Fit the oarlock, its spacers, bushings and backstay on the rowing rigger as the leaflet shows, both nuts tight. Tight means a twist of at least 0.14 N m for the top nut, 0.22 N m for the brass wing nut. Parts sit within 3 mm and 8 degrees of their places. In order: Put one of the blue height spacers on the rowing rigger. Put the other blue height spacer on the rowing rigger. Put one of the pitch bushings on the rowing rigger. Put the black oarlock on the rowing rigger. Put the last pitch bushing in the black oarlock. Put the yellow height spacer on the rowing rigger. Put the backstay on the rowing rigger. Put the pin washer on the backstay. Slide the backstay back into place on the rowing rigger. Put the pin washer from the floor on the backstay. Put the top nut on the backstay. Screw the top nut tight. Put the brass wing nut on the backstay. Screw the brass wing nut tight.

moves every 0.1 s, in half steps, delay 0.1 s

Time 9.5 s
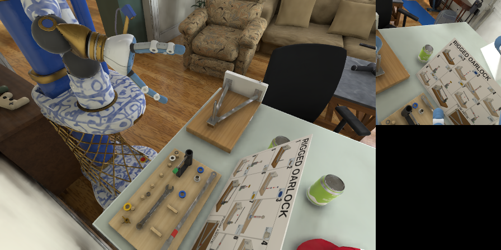C548 R489562351595531503503501400142t500418647i571541647m429541647e394504411

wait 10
B501504500
B505513500
B509525500
B513537500
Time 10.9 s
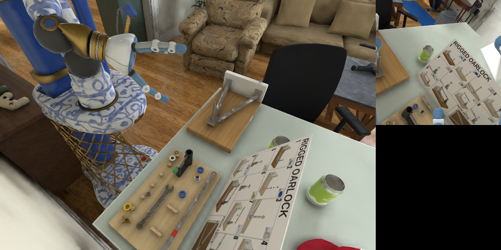C548 R491562353595531503503501400142t500418647i571541647m429541647e396504413

B516546499
B518552499
B519554500
B519554500
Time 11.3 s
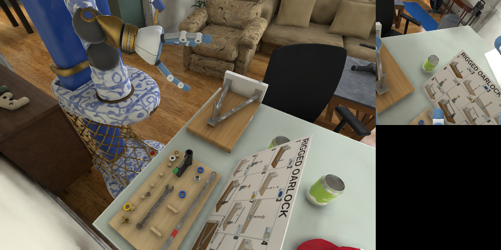C548 R509562369595531503503501400142t500418647i571541647m429541647e416504430

B517551500
B515544500
B512535499
B508523499
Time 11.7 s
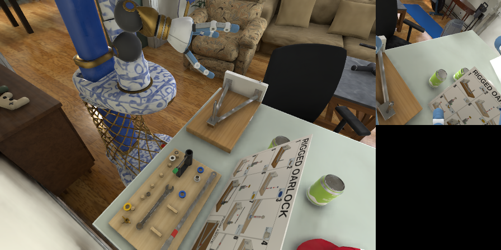C548 R524562382595531503503501400142t500418647i571541647m429541647e429504442

B504510500
hold
hold
hold
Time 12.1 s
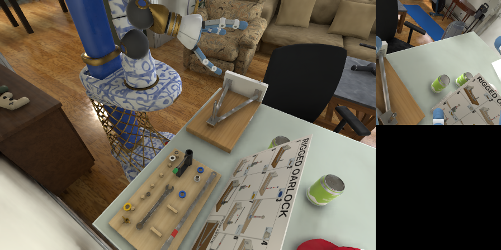C548 R529562386595531503503501400142t500418647i571541647m429541647e434504446

hold
R500498498
R500498500e495510505
Re492520510
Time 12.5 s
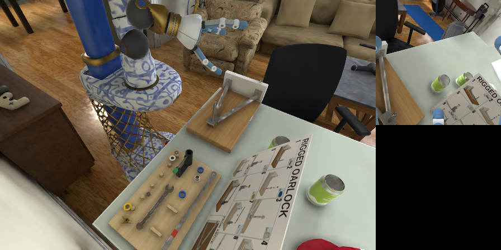C548 R529562386595531503503501400142t500418647i571541647m429541647e434504446

Re492526512
Re491530512
Re489536513
R500498500e489540513
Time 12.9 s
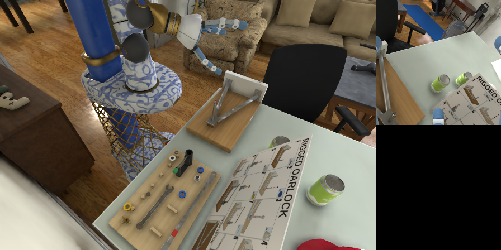C548 R529562386595531503503501400142t500418647i571541647m429541647e432509448

Re491542512
Re492544512
Re494544512
Re494544510
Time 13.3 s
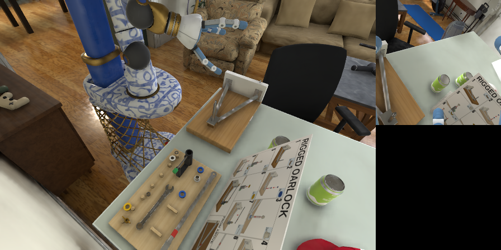C548 R529562386595531503503501400142t500418647i571541647m429541647e430518451

Re495544507
Re495540507
R502500500e497536505
Re499530504
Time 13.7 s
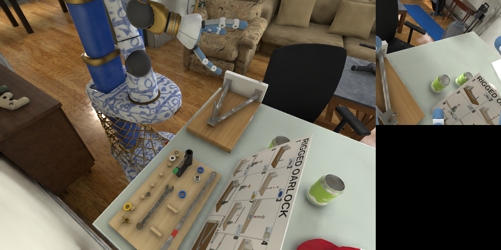C548 R529562386595531503503501400142t500418647i571541647m429541647e429528453

Re500524502
hold
R500502500e500510500
hold
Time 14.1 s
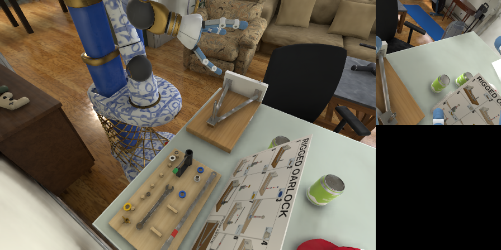C548 R529561386595531503503501400142t500418647i571541647m429541647e429533453

hold
hold
hold
R495486487497502505500t500504500i497498500m503498500
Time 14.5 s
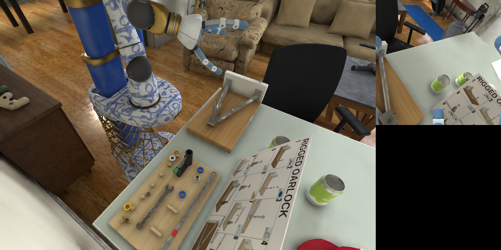C548 R529562386595531503503501400142t500418647i571541647m429541647e429534454

R491476469492502510500t500509500i492495500m508495500
R486490446485504516500t500512500i490494500m510494500
R480512429480506521500t500510500i491495500m509495500
R480526431479508525500t500508500i491495500m509495500
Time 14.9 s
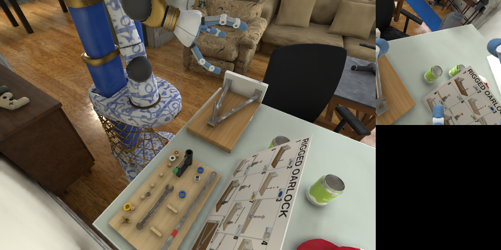C548 R525560375591542497500491400124t500430647i561535647m439535647e433532450

R482534440478508528500t500506500i491495500m509495500
R484538450478508528500t500505500i491495500m509495500
R488540456478508528500t500506500i491495500m509495500
R491542459476508528500t500507500i491495500m509495500
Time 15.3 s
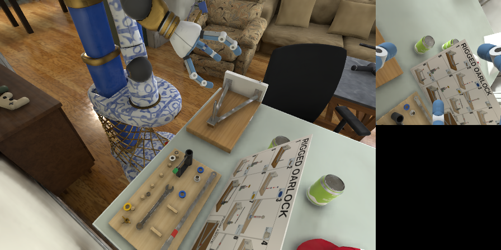C548 R521569363580558483499474403104t500437647i551529647m449529647e437531446

R490544463476510528500t500507500i490495500m510495500
R490546467476508528500t500508500i490494500m510494500
R491546471476508528500t500508500i490494496m510494496
R491550471478508528500t500508500i490494492m510494492
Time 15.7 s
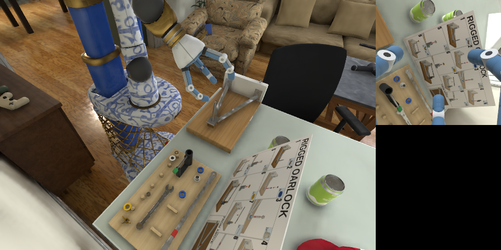C548 R519578355567568469500459409084t500445647i541524647m459524647e439530446

R494550475478508528500t500508500i490494488m510494488
R496544481482506531500t500509497i490494489m510494489
R497532488489506531500t500512492i491495493m509495493
R497536486490506527500t500512489i497498497m503498497
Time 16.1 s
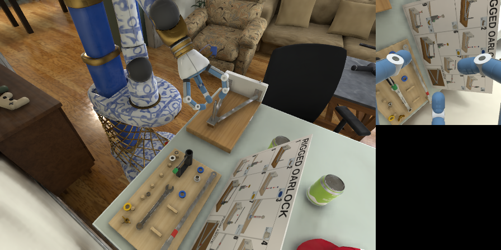C548 R517589349547576456508446416053t500458644i527515634m473515634e444530444

R496548481491502523500t500512489i498499499m502499499
R495562477503498522500t500510492i498499499m502499499
R494574475516494525500t500505500i496498498m504498498
R496576474523492528500t500503502i488493494m512493494
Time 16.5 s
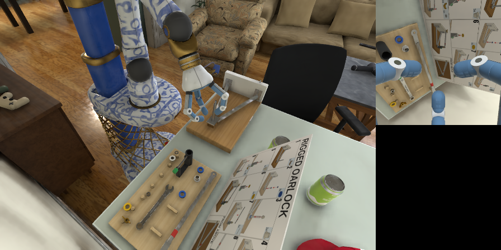C548 R516600345534583456516448416041t500471633i524514633m476514633e448529439

R496574481525492527500t500495502i499500500m501500500
R496572484524494525500t500500497
R498570484526494523500t500504496i504502502m496502502
R499574486528494522500t500504497i503502501m497502501
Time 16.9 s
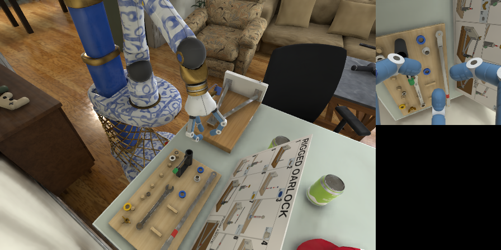C548 R515617341518595474530470409037t500470634i521513632m479513632e456531421

R500578490528494522500t500502499
R500580492525492519500e535536418
R501578494522494515500e530538425
R499560496515496511500
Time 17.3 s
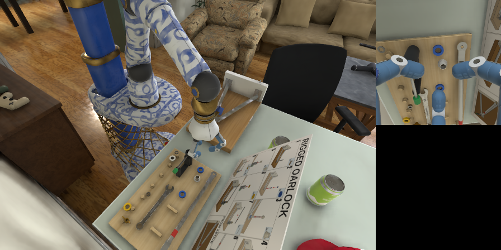C548 R514637339502600497538497408038t500473632i523514632m477514632e467540398

R500538500
R500516500500500502500
R500504500
hold
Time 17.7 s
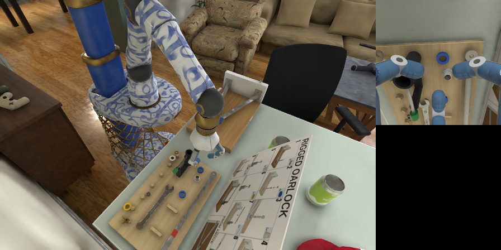C548 R514642339500600500539500408038t500473632i523514632m477514632e469542395

hold
R496518491500504500500
R494538483500508500500
R495548487500508500500
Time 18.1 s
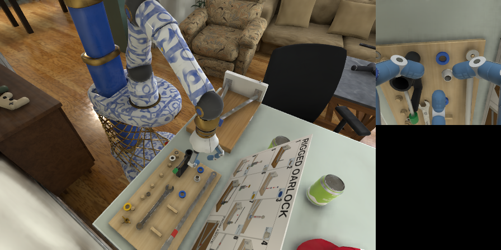C548 R513646337499600500536500407038t500473632i523514632m477514632e470544392

R497550495
R500550498500502498500
R500550500
R500542500
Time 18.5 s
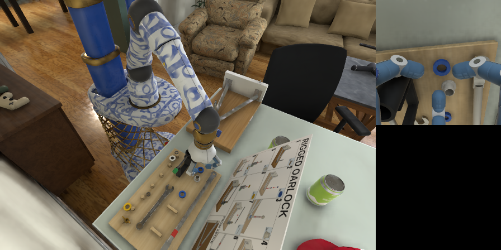C548 R513656336500600500534500406038t500473632i523514632m477514632e472547389

R500530500
R498516500
R500506500i500501501
Rm499500501
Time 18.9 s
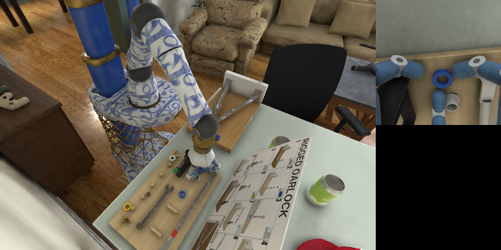C548 R513661336500600500534500406037t500473632i523513632m477514631e473549386

Rt500500501m499500502
Rt500503501i499500502m501499502
Rt500505501i496499501m503498501
Ri496498501
Rt500504500i496498500m504497500
Ri496498501m503498501
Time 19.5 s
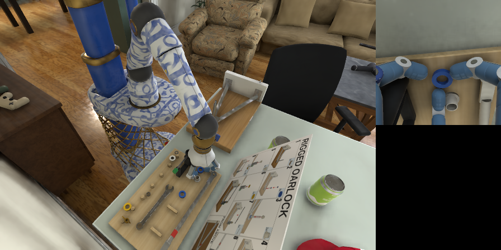C548 R513661336500600500534500406030t500477632i520512632m480512632e473549386

Rt500502501i496498501m503498501
Rt500502501m503498501
Rt500503501i496498501m504498501
Rt500504500i501501500m499500500
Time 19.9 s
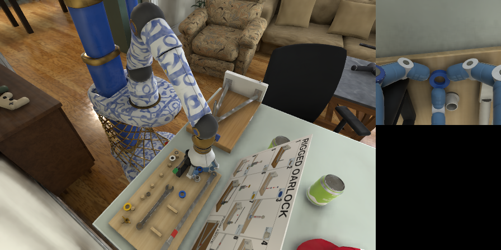C548 R513661336500600500534500406024t500480633i517510632m482510632e473549386

Rt500504500i501501500
Rt500504500
Rt500500499i498499500m502499500
Rt500503498i492495496m508496496
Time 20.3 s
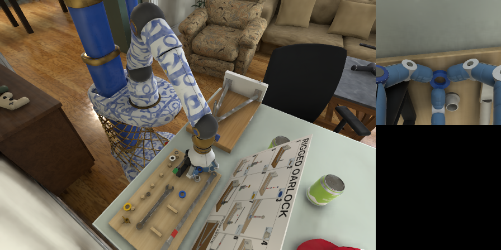C548 R513661336500600500534500406022t500484632i517510632m482510632e473549386

Rt500506496i488492493m513493493
Rt500508495i487493492m514493492
hold
Rm512493493
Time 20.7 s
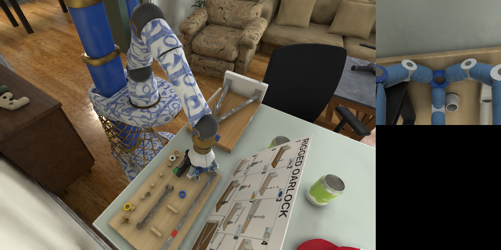C548 R513662336500600500534500406019t500484631i516508631m484509631e474549386

hold
hold
R500490500
R500474500
R503446503490498494500
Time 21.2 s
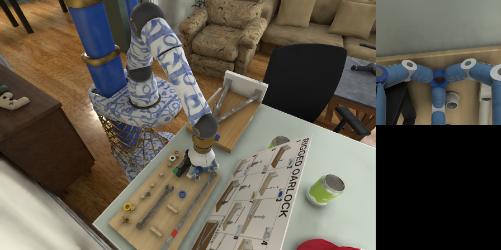C548 R513660336500600500534500406019t500484631i516508631m484509632e473549387

R508426506478496486500
R511420512473494482500
R516426515471494480500
R521430518470494478500
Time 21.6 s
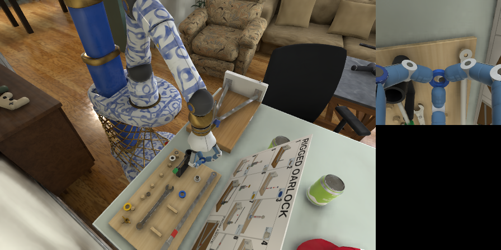C548 R515645338511598484536481409019t500484631i516508631m484509632e467540398

R523434521472494478500i487496492
R525438527472494478500
R531440536474494475500
R536436549481492478500
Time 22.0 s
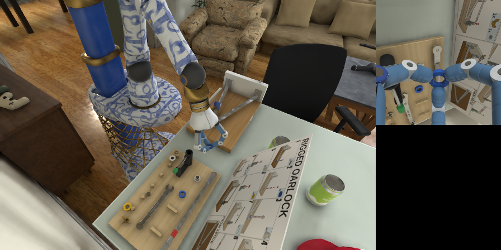C548 R522628344531587462533452419019t500484631i516508631m484509632e458531420

R538436559488488484500
R538442565506488499500
R534450568522490514500
R528464567528490522500
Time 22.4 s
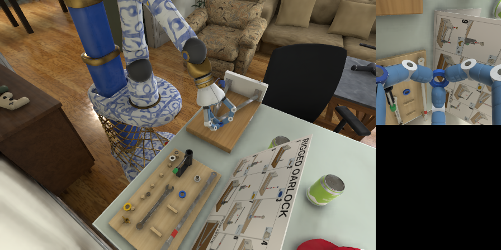C548 R530616356537585464537450422019t500484631i516508631m484509632e453529430

R520472567529492526500
R509480566529494528500
R504486569528494531500m512492491
R496494573526494531500
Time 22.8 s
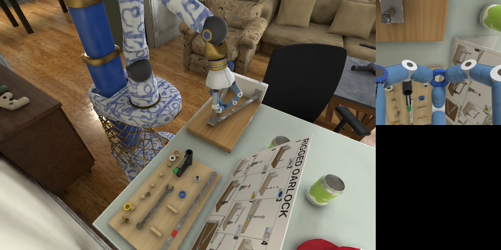C548 R533610374519597486550478416019t500484631i515509631m484509632e457530428

R486502575523494530500
R482512564518496525500
R482518547512498518500
R489514523507498511500
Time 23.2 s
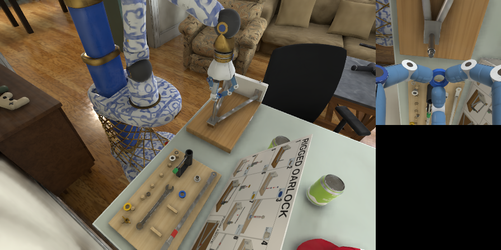C548 R529613388502600499555498416019t500484631i515509631m484509632e459530426

R495504507
hold
hold
R500520502503500495500
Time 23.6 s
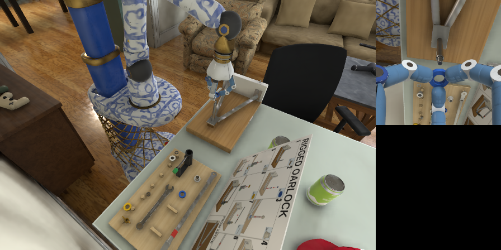C548 R529613389500600500555500417019t500484631i515509631m484509632e459530426

R502540502504500489500
R502540502
R500534500502500498500
R500532500
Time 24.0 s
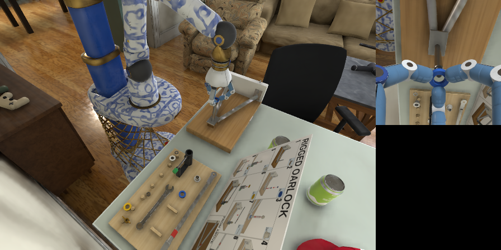C548 R529621390504600502555499417019t500484631i515509631m484509632e459530426

R500532500
R498536500
R498544500
R500552500
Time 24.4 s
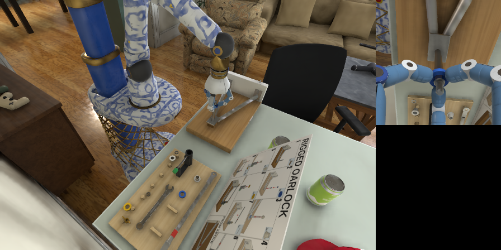C548 R529629390505600502555499417019t500484631i515509631m484509632e461531423

R500554500
R498544500
R498530500t500505497i491496495m509494494
R498514500t500502499i497498498m503498498
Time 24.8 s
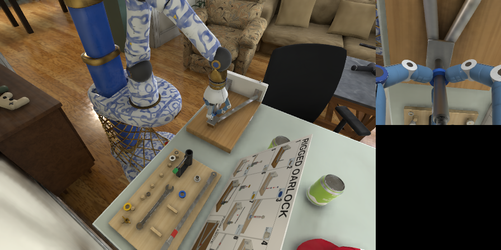C548 R529640390505600502555499417019t500484632i515509632m484509632e466533418

R498504500t500499500i501500500m499500500
Rt500498500i501501500m499501500
Rt500497500i502501500m498501500
Rt500497500i502501500m497501500
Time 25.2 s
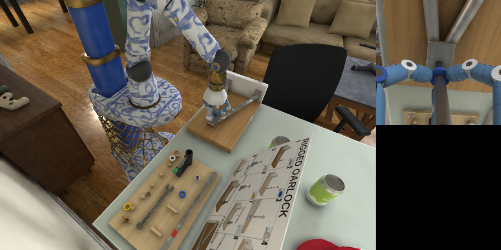C548 R529640390505600502555499417021t500483632i516510632m484510632e466533418

Rt500495500i503502500m496502500
Rt500495501m497502501
Ri503501501
Ri502501501m499501501
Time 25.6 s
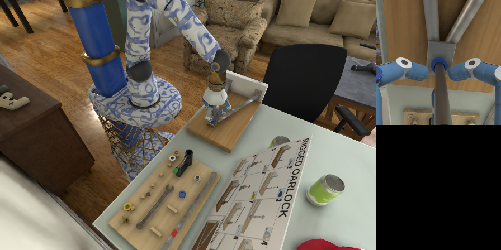C548 R529640390505600502555499417029t500477632i519511632m480512632e466533418

hold
Rm499500500
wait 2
R502472500
R502442500
R500418500
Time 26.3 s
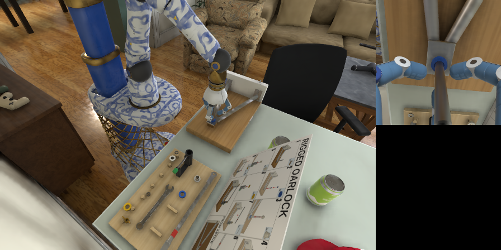C548 R529638390505600502555499417032t500476633i520512633m479512633e465532419

R500404498500500498500
R499398496497500495500
R496396493494500491500
R492398481491498486500
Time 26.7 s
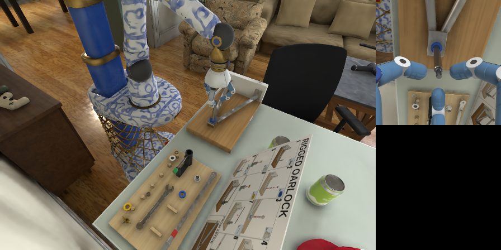C548 R529615389508600500555495417032t500476633i521512633m479512633e456530430

R485402469485496481500
R479408455479496478500e464500556
R474418442474498477500
R472434433473498480500
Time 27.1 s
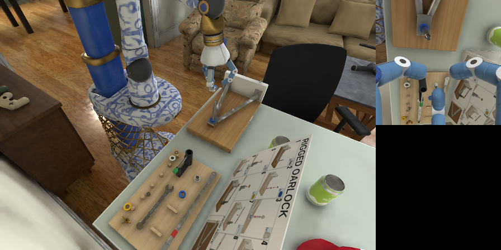C548 R526594381523596487555476420032t500476633i521512633m479512633e447530442

R468448425469498480500
R465464418466498485500
R462478414465500490500
R462496408465502492500
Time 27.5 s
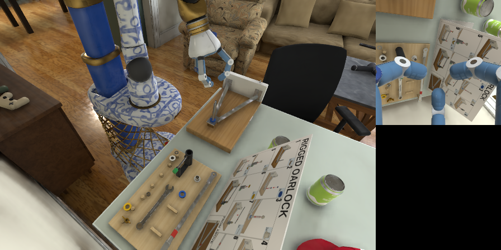C548 R518583364536587466552451430032t500476633i521512633m479512633e443530447

R462514408466502495500
R463532410470500503500
R464546414479500509500
R467556417493500516500
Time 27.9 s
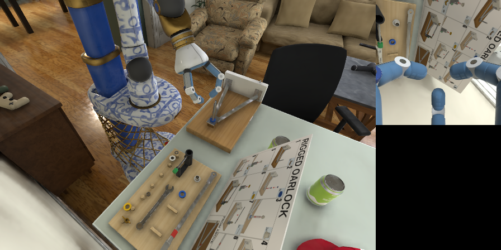C548 R510587343537577448551436442032t500476633i521512633m479512633e445530442

R472566422507500523500
R476576430518498525500
R477582436524498523500
R479586443526498523500
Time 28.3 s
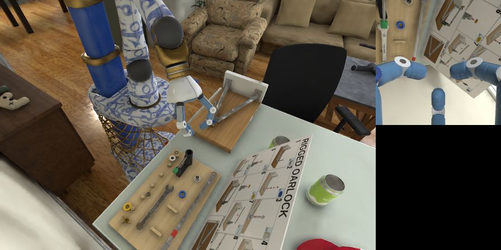C548 R504600328526584453560448440032t500476633i521512633m479512633e451530428

R483590453527496520500
R486592458529496518500
R487594462531496518500
R491600469530496516500e529552401
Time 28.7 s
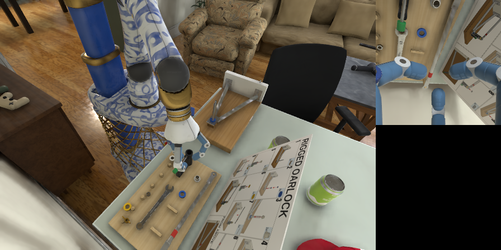C548 R500620318513595473569472433032t500476633i521512633m479512633e461535405

R493600477527496512500
R494596483523498511500
R497588488518498508500
R499564494510498506500
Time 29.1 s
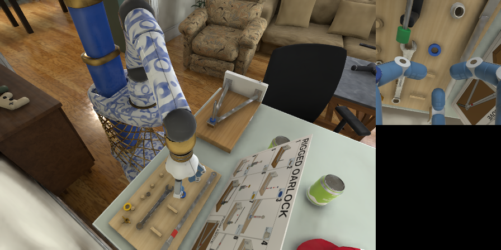C548 R498642312502600495572495431032t500476633i521512633m479512633e467548384

R498538498
R500516502500500500500
hold
hold
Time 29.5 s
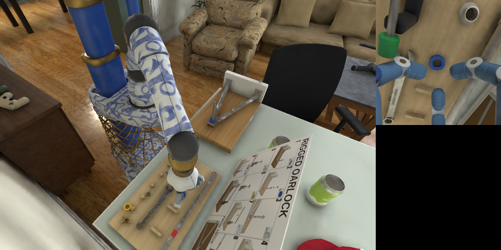C548 R497652312500600500573500432032t500476633i521512633m479512633e469554379

hold
R500500500
R500502500
R498514500500506500500
R498528500500510500500
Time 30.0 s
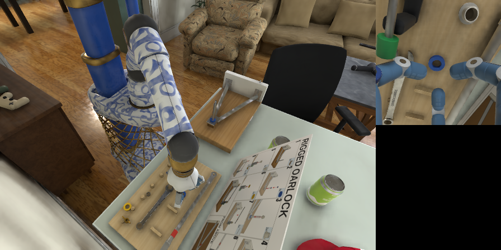C548 R497653312500600500572500430032t500476633i521512633m479512633e470554379

R500534500500508500500
R500532500
R498528500
R498522500
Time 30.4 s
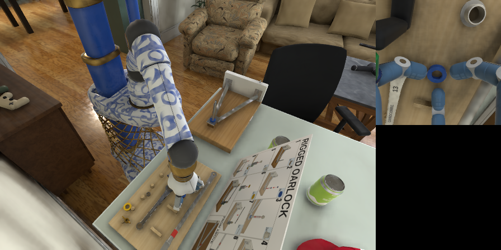C548 R497660312500600500569500428032t500476633i521512633m479512633e471556377

R500512500
hold
Rm500500501
Ri500500501m501500501
Rt500503501i498499501m502499501
Rt500505501i496498501m504498501
hold
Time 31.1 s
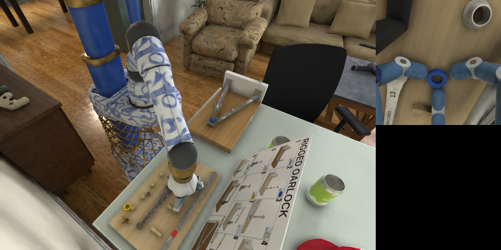C548 R497661312500600500569500428029t500477632i520511632m480511632e471557376

Rt500504500i496498500m504498500
Rt500503500i496498500m504498500
Rt500503500i496498500m504498500
Rt500500499i498499499m502499499
Rt500504497i493496495m507496495
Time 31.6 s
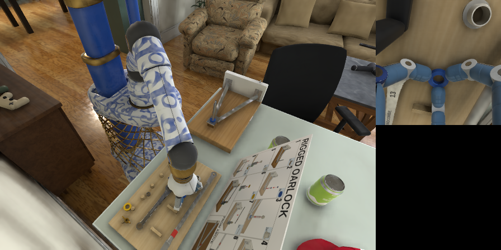C548 R497661312500600500569500428020t500482633i516509633m484509632e471557376

Rt500507494i488493491m512493491
Rt500508495
hold
hold
R498490500
